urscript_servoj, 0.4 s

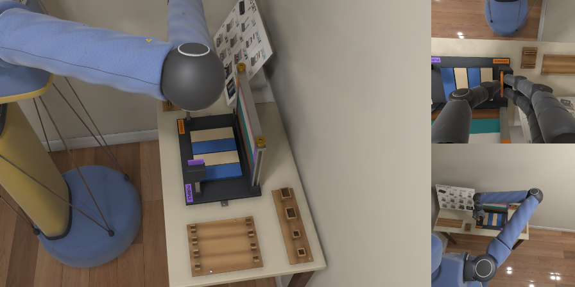R joints 98 39 -113 128 -68 -6 93, 570 -142 1069, 0 7 -100, 12 99 7, 3, tips 0 -16 176, 15 10 178, -15 11 178. Torso joints 911. Base. Camera 455 -1075 2066, 13 57 -81, 97 -22 0
servoj([1.7030, 0.6860, -1.9684, 2.2299, -1.1953, -0.1082, 1.6208])
rq_move(249)
set_thumb([0.000, -0.016, 0.176])
set_index([0.015, 0.010, 0.178])
set_middle([-0.015, 0.011, 0.178])
set_torso([0.911])
set_base([0.000, 0.000, 0.0000])

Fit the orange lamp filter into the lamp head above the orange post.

servoj([1.7399, 0.6969, -1.9420, 2.2631, -1.2229, -0.0674, 1.6497])
rq_move(212)
set_thumb([0.000, -0.025, 0.176])
set_index([0.015, 0.023, 0.178])
set_middle([-0.015, 0.024, 0.178])
set_base([0.000, 0.000, 0.0001])
